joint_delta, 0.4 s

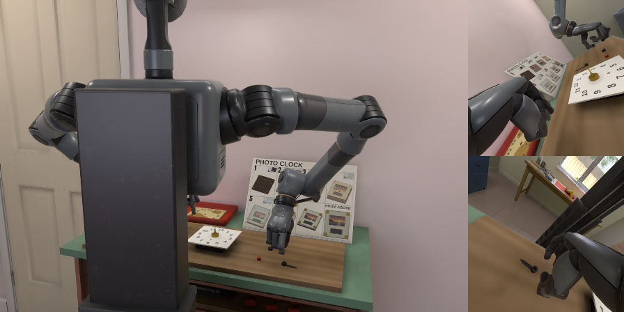R joints 54 80 -98 100 -68 69 38, 303 -290 882, 0 0 -100, -94 34 0, 14, tips 17 25 108, 26 67 109, 6 44 75, -13 40 67. L joints 55 59 -97 99 28 14 32, 517 41 914, 13 -40 -91, -28 86 -42, 0, tips 23 -44 81, 24 -48 124, 6 -44 75, -13 -40 66. Torso joints 774. Base. Camera -789 -277 1406, 97 12 -21, 13 -99 1

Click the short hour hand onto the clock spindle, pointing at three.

R510484492507452525473500t500500500i500500500m500500500r500500500 Lt500500500i500501500m500500500r500500500 B500500500
